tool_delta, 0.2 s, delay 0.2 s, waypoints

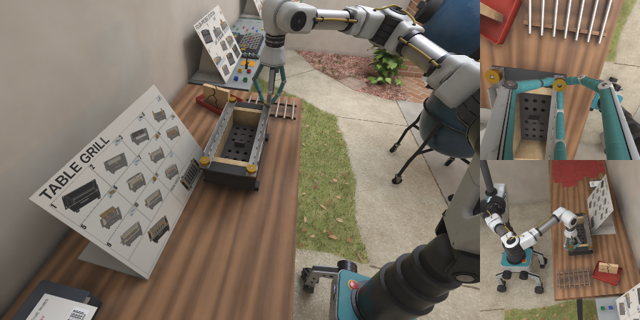R 114 465 776, 1 100 -1, 82 -1 -57, 20, tips 0 -18 198, 14 8 199, -13 8 199. Base. Camera 1462, 2 70 71, 100 -3 0

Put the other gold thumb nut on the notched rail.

R499499499500499625501t500526490i469479483m530478484 B500500500
